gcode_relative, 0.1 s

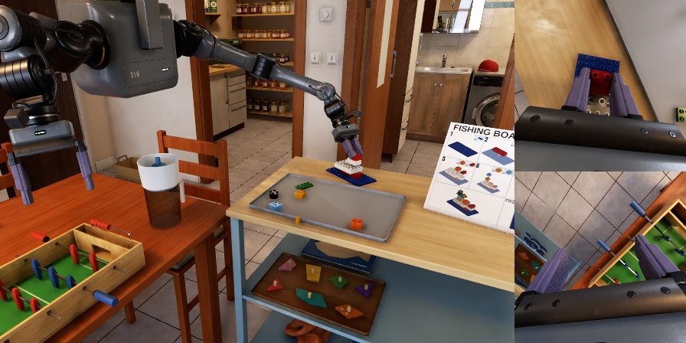R 343 -529 309, 28 -13 -95, -62 -78 -8, 94. L 640 484 100, 57 -36 -74, -52 -85 1, 31. Base. Camera 965 -886 591, -45 81 -38, 88 48 -2

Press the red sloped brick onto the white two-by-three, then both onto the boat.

T2 G91 G1 X0.3 Y0.5 Z-0.8 A-0.1 B0.0 C-0.2 S0.3
